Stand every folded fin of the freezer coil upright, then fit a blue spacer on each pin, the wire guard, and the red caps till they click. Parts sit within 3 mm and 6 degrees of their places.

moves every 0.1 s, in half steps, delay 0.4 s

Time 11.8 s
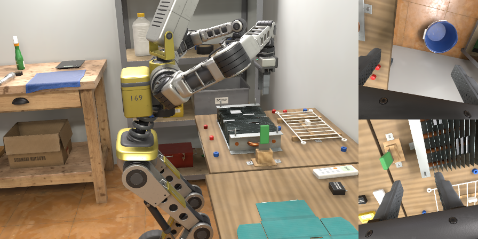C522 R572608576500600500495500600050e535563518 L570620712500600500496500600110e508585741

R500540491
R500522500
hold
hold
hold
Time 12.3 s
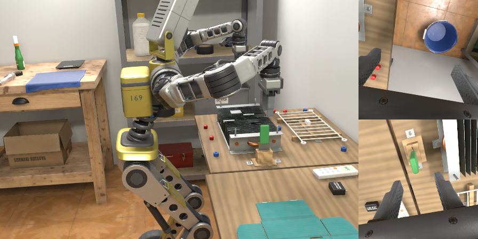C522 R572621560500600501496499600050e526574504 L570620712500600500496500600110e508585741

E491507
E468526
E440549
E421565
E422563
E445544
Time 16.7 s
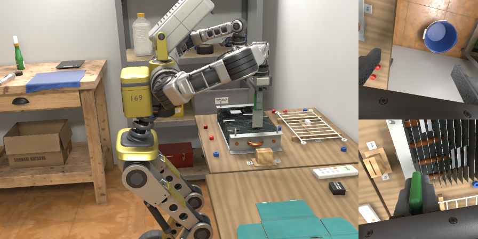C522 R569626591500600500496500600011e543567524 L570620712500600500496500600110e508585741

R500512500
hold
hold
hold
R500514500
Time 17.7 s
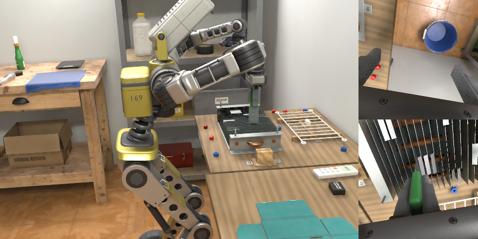C522 R569631607500600500496500600011e550565538 L570620712500600500496500600110e508586741

R502474502
R502492504
R500514502
R500528504
R499524514
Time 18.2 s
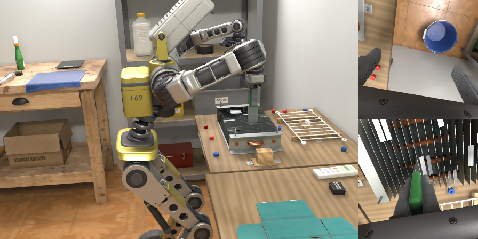C522 R569629610500600500495500600011e551565541 L570620712500600500496500600110e508586741

R498508524e506496527
R498484520502500500500e499486516
R501468508
R502474502
R500492504
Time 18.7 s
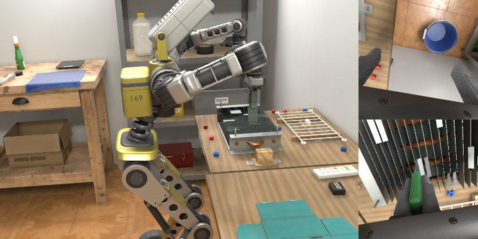C522 R569633612500600499495501600011e552567542 L570620712500600500496500600110e508586741

R500514504
R500528504
R499524514
R498508524
R498484518
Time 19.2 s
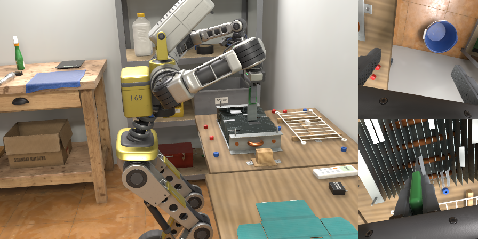C522 R569629614500600500496500600011e552564544 L570620712500600500496500600110e508585741

R501468508
R513468509
R526480518
R543492530
R553498537
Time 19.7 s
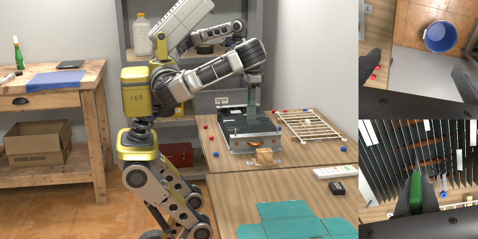C522 R569631617500600499495501600011e553566548 L570620712500600500496500600110e508585741

R543506530
R525512516e504504524
R510522505
R502528504
R499524514
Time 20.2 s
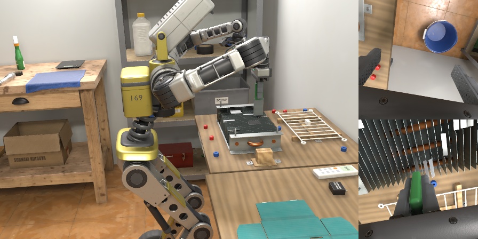C522 R579627624499600500496500600011e555566555 L570620712500600500496500600110e508585741

R498508522
R498484518
R499468508
R500474502
R500494504
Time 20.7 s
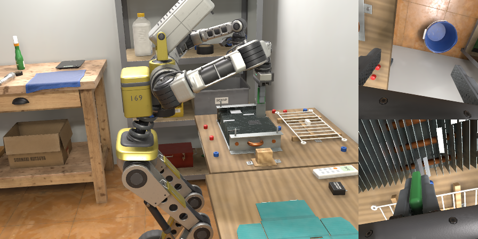C522 R581633627500600499495501600011e556569559 L570620712500600500496500600110e508585741

R500516502
R500528504
R499522514
R498506524
R498484520
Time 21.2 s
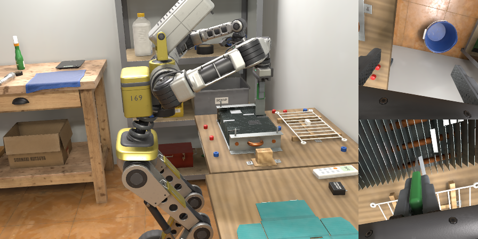C522 R580629629500600500495500600011e556568561 L570620712500600500496500600110e508585741

R497468510
R487470509
R474480520
R455492534
R442496543e489482533
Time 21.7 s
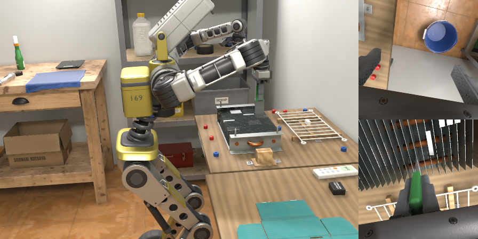C522 R580631632500600499495501600011e556569564 L570620712500600500496500600110e508585741

R453504534
R474512518
R491524507
R498530500
R499522486
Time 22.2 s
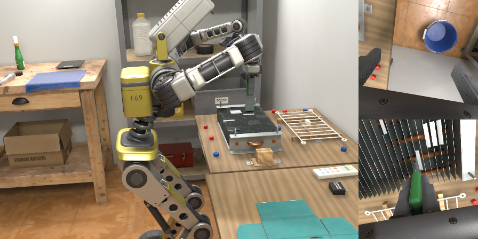C522 R570627639500600500495500600011e554565568 L570620712500600500496500600110e508586741

R502508476
R502486480
R501470494
R492468521
R480478546498500500500
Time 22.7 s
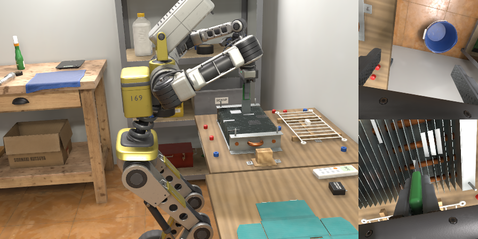C522 R568632640500600502495498600011e555567569 L570620712500600500496500600110e508586741

R468490569
R463498577
R473508556e487500553
R488512525
R497508506
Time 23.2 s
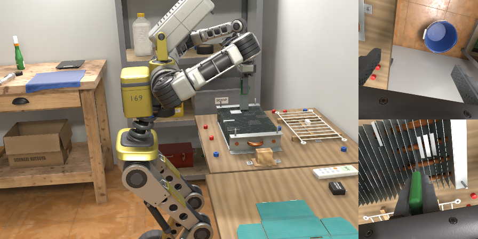C522 R565627644500600500496500600011e554565572 L570620712500600500496500600110e508586741

hold
hold
hold
R500514500
R500528498
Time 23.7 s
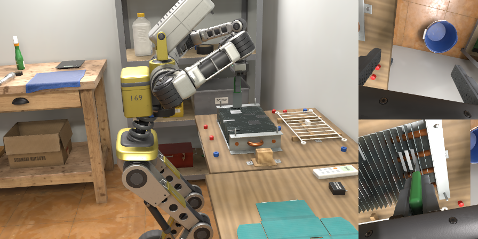C522 R560628654500600500496500600011e551565583 L570620712500600500496500600110e508585741

R501524486
R502508476
R502486482
R501470492
R500474498
R500492496
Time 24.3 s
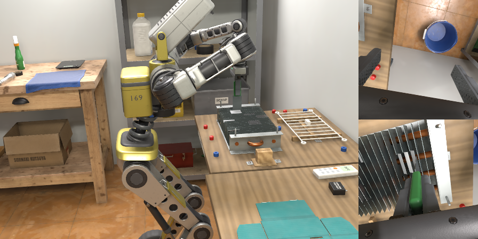C522 R560632654500600500495500600011e552567582 L570620712500600500496500600110e508585741

R500516498
R500528496
R499522486
R500508476
R502486480
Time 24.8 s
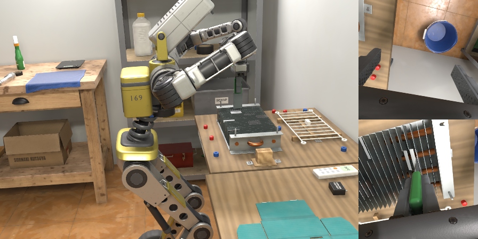C522 R560628651500600500496500600011e552565580 L570620712500600500496500600110e508585741

R501472490
R500474498
R500492496
R500514496
R500528496
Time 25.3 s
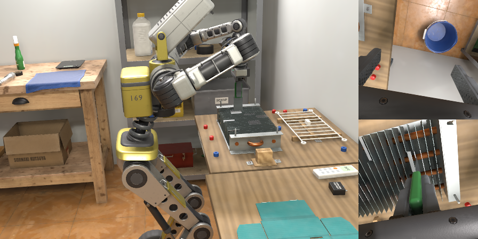C522 R560632648500600501495499600011e554566576 L570620712500600500496500600110e508585741

R501524486e503502488
R502508478
R500484480
R497470488
R488470479
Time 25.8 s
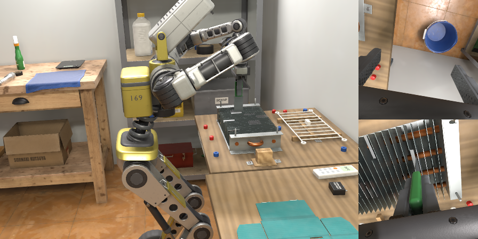C522 R560631647500600500495500600011e554566576 L570620712500600500496500600110e508585741

R476480460
R460490434
R451496419
R460504432e490486437
R475512460e493492463
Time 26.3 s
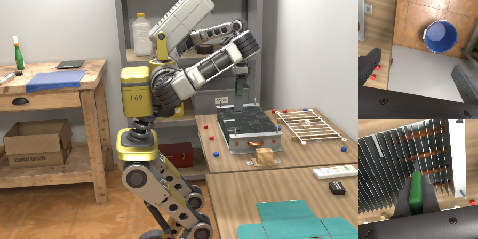C522 R559628643500600500496500600011e553563571 L570620712500600500496500600110e508585741

R489524483
R499532492
R501524486
R502506476
R500486480
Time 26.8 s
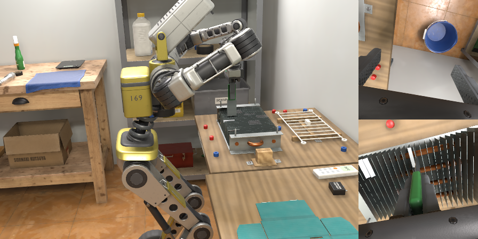C522 R550628627500600500496500600011e551559556 L570620712500600500496500600110e508585741

R501470488
R502472480
R502482458
R503488426e479500426
R505490404e468504405
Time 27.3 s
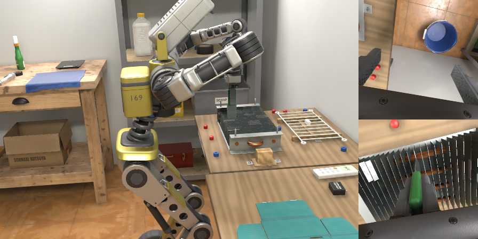C522 R550631623500600502495498600011e551561552 L570620712500600500496500600110e508585741

R505496402e464514404
R504504414e467520419
R503508448
R502510478
R501508494
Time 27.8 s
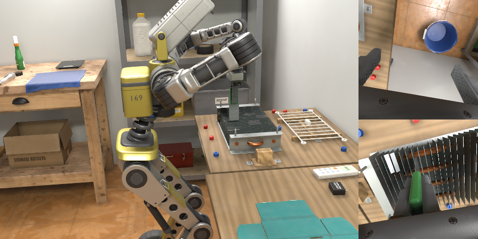C522 R550626608500600500496500600011e546560537 L570620712500600500496500600110e508585741

hold
R500500500
hold
R500502502
R500516502
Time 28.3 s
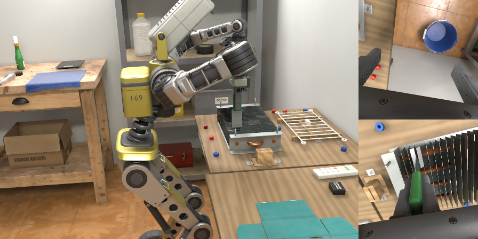C522 R551628596500600500495500600011e542564525 L570620712500600500496500600110e508586741

R500528502
R499522514
R498508524
R500484518
R500468502
R502474476
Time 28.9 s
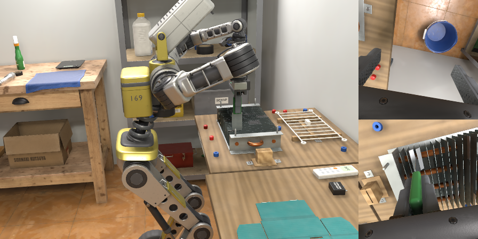C522 R551632596500600500496500600011e543565525 L570620712500600500496500600110e508586741

R502494456e474506455
R501516466
R501528490
R501522512
R498508524
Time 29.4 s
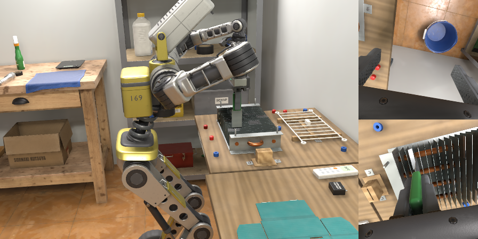C522 R551628595500600500495500600011e543564526 L570620712500600500496500600110e508586741

R498484520
R501466506
R505466490
R512476477
R527488448e472512457
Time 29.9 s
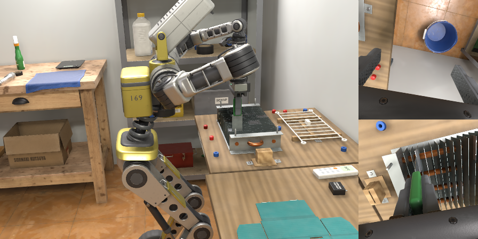C522 R551632595500600498495502600011e543566525 L570620712500600500496500600110e508585741

R539494421e459524438
R545498406e456534434
R547500404e457538440
R547502404e458538448
R545504406e462534458
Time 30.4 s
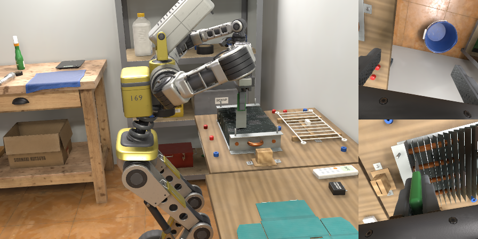C522 R555626587500600500496500600011e539566519 L570620712500600500496500600110e508585741

R535518427e472528471
R524530454
R512532479
R505526492
R500516500
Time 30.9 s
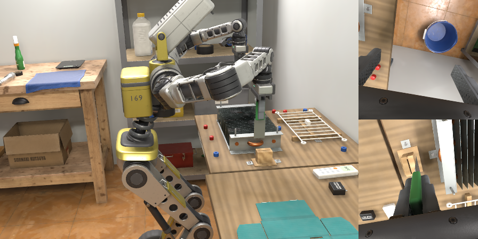C522 R567627562499600501496499600011e527576503 L570620712500600500496500600110e508586741

hold
hold
hold
R500504500
R500512500
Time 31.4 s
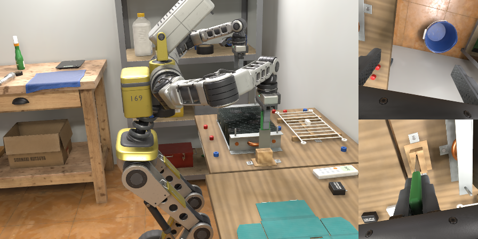C522 R569633558500600500495500600011e525580501 L570620712500600500496500600110e508586741

R500518500
R500524500
R500538500
R500548500
R500544500
R500532500
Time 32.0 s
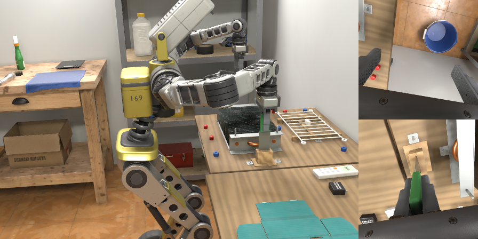C522 R569636558500600500495500600011e525581501 L570620712500600500496500600110e508586741

R500516500
hold
R500500500
hold
R500500500500500500527
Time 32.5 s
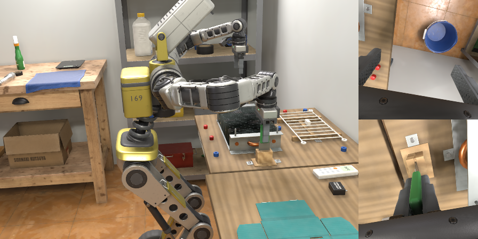C522 R569646558500600500496500600011e526584500 L570620712500600500496500600110e508586741

hold
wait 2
R500496500 L504502498500500500460
R500478500500498498500 L519508494501502494460
R502456500501498494500e490480499 L539518485499504490460
R504428500501498492500 L567532474497506484464
